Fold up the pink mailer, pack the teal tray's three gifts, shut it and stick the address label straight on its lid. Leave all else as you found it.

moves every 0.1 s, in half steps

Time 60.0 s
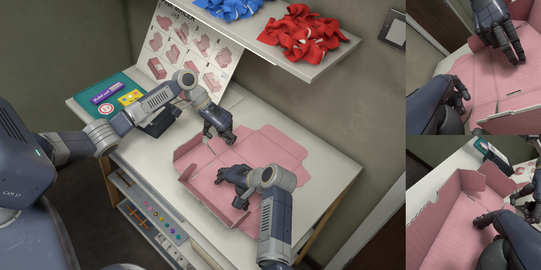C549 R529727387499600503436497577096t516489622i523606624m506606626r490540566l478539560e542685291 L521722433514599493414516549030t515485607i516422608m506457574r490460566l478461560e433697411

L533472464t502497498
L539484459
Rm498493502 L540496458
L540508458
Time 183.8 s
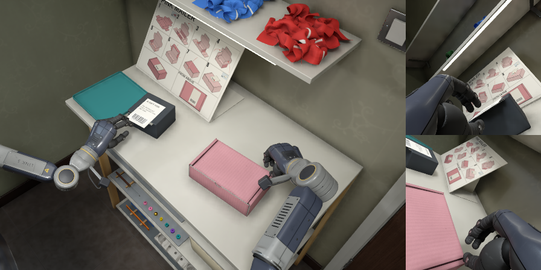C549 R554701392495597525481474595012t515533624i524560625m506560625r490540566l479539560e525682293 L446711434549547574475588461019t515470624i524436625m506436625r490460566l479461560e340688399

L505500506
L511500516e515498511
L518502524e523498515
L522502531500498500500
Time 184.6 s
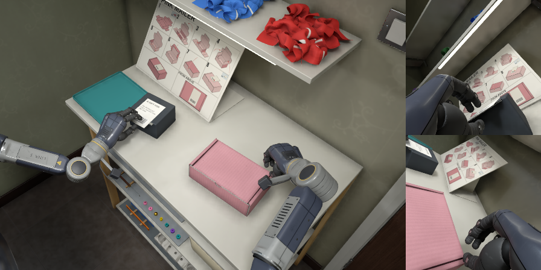C549 R554701392495597525481474595012t515533624i524560625m506560625r490540566l479539560e525682293 L452712442548547574475588461019t515470624i524436625m506436625r490460566l479461560e346688402

hold
L499500498t500496500i500503500m500504500
Li500504500m500505500
Lt500496500i500504500m500505500
Lt500496500i500504500m500505500
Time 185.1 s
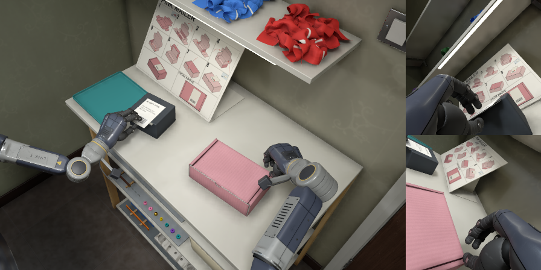C549 R554701392495597525481474595012t515533624i524560625m506560625r490540566l479539560e525682293 L452712442548547574475588461011t515467624i524440625m506441625r490460566l479461560e346688402

Lt500496500i500504500m500505500
Lt500496500i500505500m500505500
Lt500496500i500505500m500506500
Lt500496500i500505500m500501499
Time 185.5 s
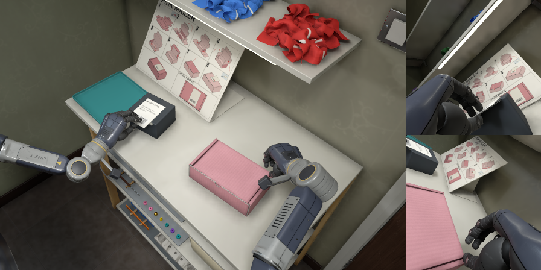C549 R554701392495597525481474595012t515533624i524560625m506560625r490540566l479539560e525682293 L452712442548547574475588461002t515463624i524445625m506446626r490460566l479461560e346688402

Lt500495500i500505500m500500499
Lt501495498i499502499m500505498r500500499
Lt501489495i498505497m500508497r500500497l500500498
Lt502483493i497508496m499510496l501500497
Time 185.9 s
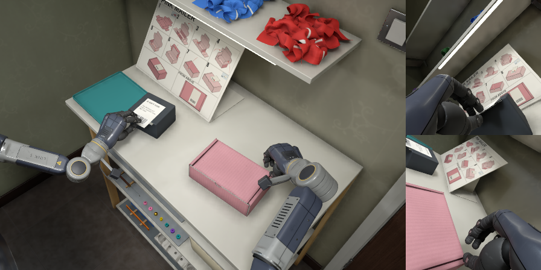C549 R554701392495597525481474595012t515533624i524560625m506560625r490540566l479539560e525682293 L452712442548546574475589461000t515461624i524447625m507447626r490460565l479461559e346688402

Li498507497r500500497
L500496497t501485494r500500497l501499497
R499498498 L499490498502500499500r500500497
L496478495506500498500m500509495r500500497l500500498
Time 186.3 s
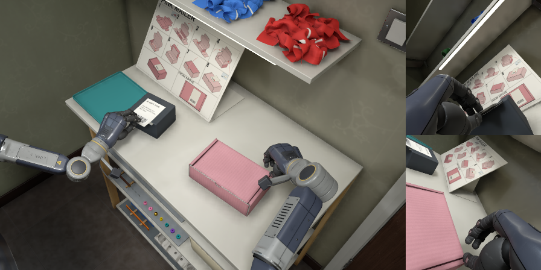C549 R554701392495597525481474595012t515533624i524560625m506560625r490540566l479539560e525682293 L452711442548546575475589461000t515459623i524447625m506447626r490460561l479460555e346688402

L495462491510500494500r500500497l500500498
L491442487515500490500e495488504
L491432484518500487500t501488496i498507497r500499498l500499498
L508438475516502489500
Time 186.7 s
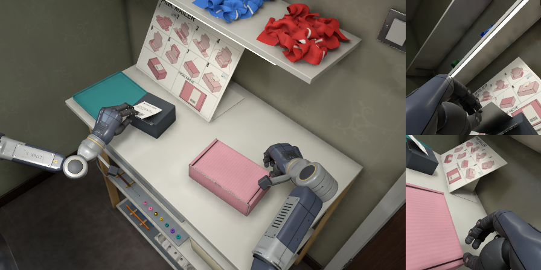C549 R554701392495597525481474595012t515533624i524560625m506560625r490540566l479539560e525682293 L451699440551534579482594471000t515458623i523447625m507448625r491460558l479460553e345686402

L530448464513502491500
L558468451509502495500t501488495r499499499l500499499
L583486440506502498500e591538514
L597496435502504499500e610538511
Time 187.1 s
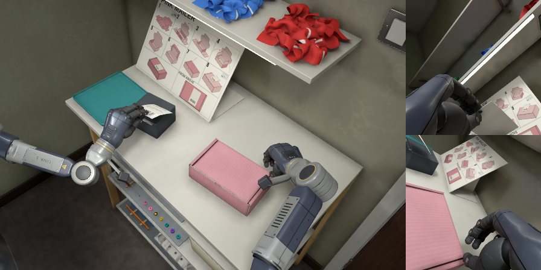C549 R554701392495597525481474595012t515533624i524560625m506560625r490540566l479539560e525682293 L463691430554526580485596478000t515458623i523447625m507448625r490459557l478459552e357692404

L600498433m499508496r500499499l500499499e615538502
L602500431502504499500e617534492
L602500431502504499500e616524485
L599500431500504500500e615514478
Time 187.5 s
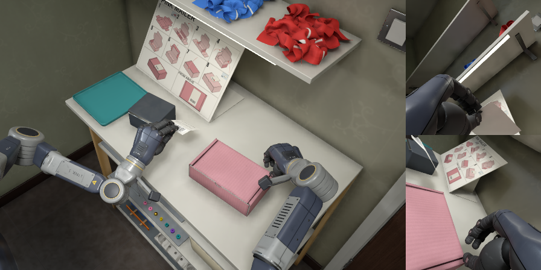C549 R554701392495597525481474595012t515533624i524560625m506560625r490540566l479539560e525682293 L487691415556526579485597479000t515458623i523447625m507448625r490458556l478458551e383699403

L601502430500506500500e613508472
L601508430e611502463
L599514431500504500500e607496456
L594518435500506500500e597492451
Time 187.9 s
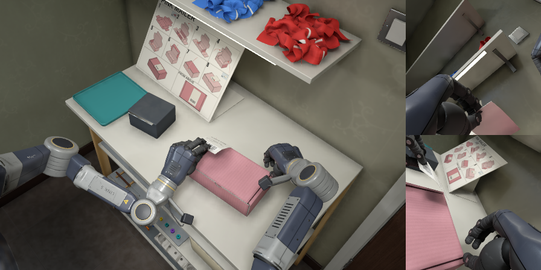C549 R554701392495597525481474595012t515533624i524560625m506560625r490540566l479539560e525682293 L510694400558526577484597479000t515458623i523447625m507448625r490458556l478458551e408700395

L586520440e585492446
L563516454e563492454
L541510471500504500500e539492469
L518502487
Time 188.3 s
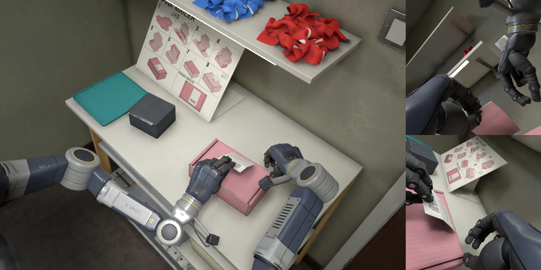C549 R554701392495597525481474595012t515533624i524560625m506560625r490540566l479539560e525682293 L525698390559526576483596480000t515458623i523447625m507448625r490458556l478458551e422698385

hold
hold
hold
hold
hold
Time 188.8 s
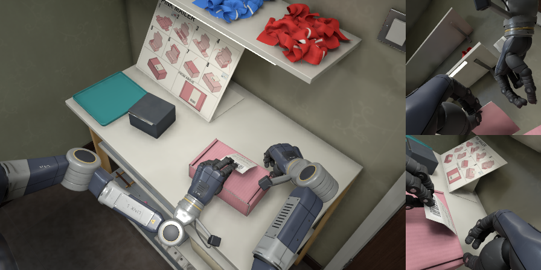C549 R554701392495597525481474595012t515533624i524560625m506560625r490540566l479539560e525682293 L525697390560526576483596480000t515458623i523447625m507448625r490458556l478458551e423698385

hold
L496498501
hold
hold
hold
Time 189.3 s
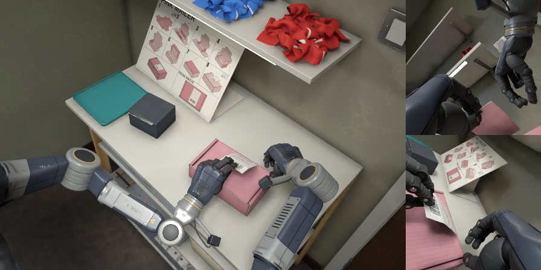C549 R554701392495597525481474595012t515533624i524560625m506560625r490540566l479539560e525682293 L525697390560526576483596480000t515458623i523447625m507448625r490458556l478458551e422698385

R487502506t500504500i500496500m500495500 L497506500497502500500
R476506515 L496512501494502502500
R460512527t500504500i500496500m500495500e495508510 L493518501490504506500
R446516536t500504500i500495500m500495500e493510514 L494524500485504510500
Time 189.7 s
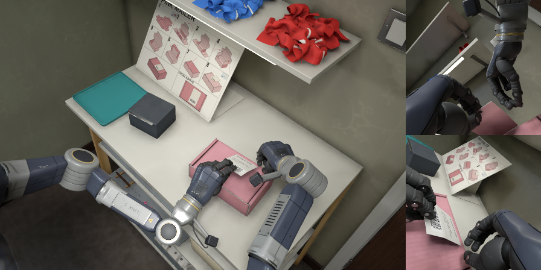C549 R548704396495597525481474595004t515537624i524556625m506555625r490540566l479539560e524683294 L525701390561533572479594474000t515458623i523447625m507448625r490458556l478458551e421699385

R443522538m500495500e489514518 L495526497482502513500
R447524537t500504500i500495500 L492524494480500514500t500489496r500499499
R458520528t500504500 L492518494483500514500
R472512516t500503500i500498500 L495512494488500510500
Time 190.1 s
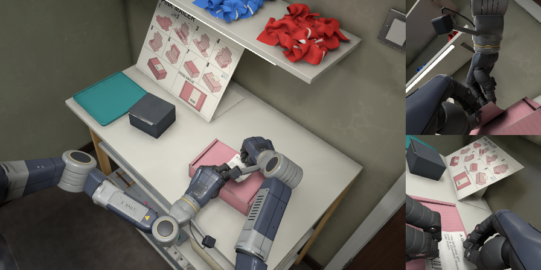C549 R538709403495597525481474595000t515541624i524552626m506551626r490540566l479539560e522686297 L524707389557548567470588462000t515458623i523447625m507448625r490457556l478458551e419701385

R485504507t500507498i499496499m500496498r500500499l500500499 L496506498494500505500
R494500502t502518493i497491496m499491495r500500497l500500498
Rt502520491i497489495m499490494l501500497
Rt501511496i499494498m499495498r500500497l501501497
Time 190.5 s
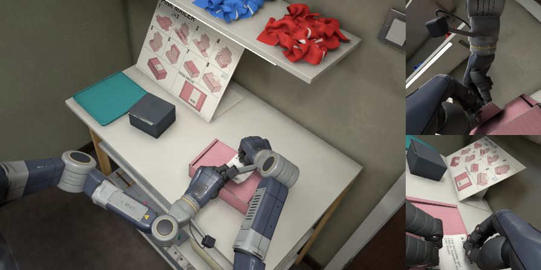C549 R537709404495597525481474595000t516544624i524550625m507549624r490540563l479539557e521687297 L524708388556550566468586461000t515458623i523447625m507448625r490457555l478458551e419701385

Rt500501500i500498500m500499500r500500497
Rt500501499i499499500m499500500r500500497l501500498
R497498500t500501499r500500497l500500498
Rr500501499l500501499
Rt500503499i500498499
hold
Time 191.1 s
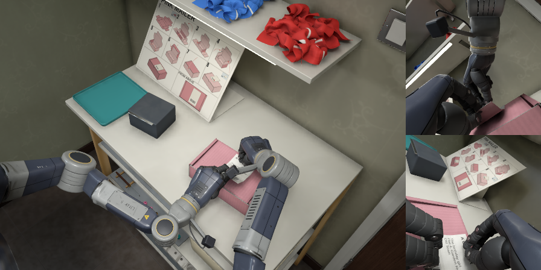C549 R537709404495597525481474595000t515542624i524550625m506550625r490541560l479540554e521687298 L524708388556550566469587461000t515458623i523447625m507448625r490457555l478458551e419701385

Rm500499500
hold
R497504500t500504499i499498499m500498499
R496514501
R496522501
